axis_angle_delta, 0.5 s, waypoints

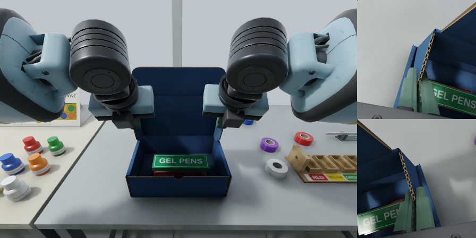R 575 -107 979, 54 -3 -84, -10 -99 -3, 3. L 575 108 977, 53 3 -84, 9 -100 2, 3. Base. Head 0 32. Camera 243 0 1199, 85 0 -53, 0 -100 0

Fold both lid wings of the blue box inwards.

right position: -3.6 0.2 -4.7; rotation: 0.05 -0.98 -0.17 29.1; gripper: 0.3
left position: -3.9 -0.3 -4.5; rotation: -0.07 -0.99 0.14 29.1; gripper: 0.3
base: 0.0 0.0 0.0
